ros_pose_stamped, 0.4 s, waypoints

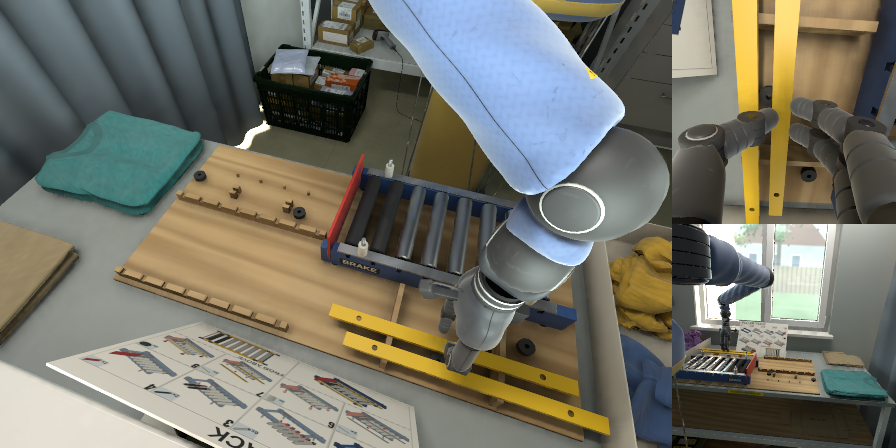R 887 -81 97, 0 0 -100, -100 8 0, 11, tips 0 -17 177, 15 16 178, -15 16 178. Base. Camera 1105 -225 653, -57 -14 -81, -24 97 0
pose: {position: {x: 0.8867, y: -0.0808, z: 0.0974}, orientation: {x: 0.680, y: -0.733, z: 0.001, w: 0.000}}
gripper: {position: 0.0107}
thumb: {thumb_x: 0.0000, thumb_y: -0.0172, thumb_z: 0.1766}
index: {index_x: 0.0152, index_y: 0.0156, index_z: 0.1783}
middle: {middle_x: -0.0152, middle_y: 0.0163, middle_z: 0.1783}
base: {forward: 0.0000, left: 0.0000, turn_left: 0.000}

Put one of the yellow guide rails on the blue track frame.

pose: {position: {x: 0.8867, y: -0.0808, z: 0.0755}, orientation: {x: 0.680, y: -0.733, z: 0.003, w: -0.001}}
gripper: {position: 0.0108}
thumb: {thumb_x: 0.0000, thumb_y: -0.0169, thumb_z: 0.1762}
index: {index_x: 0.0152, index_y: 0.0154, index_z: 0.1781}
middle: {middle_x: -0.0152, middle_y: 0.0162, middle_z: 0.1784}
base: {forward: 0.0000, left: 0.0004, turn_left: 0.000}
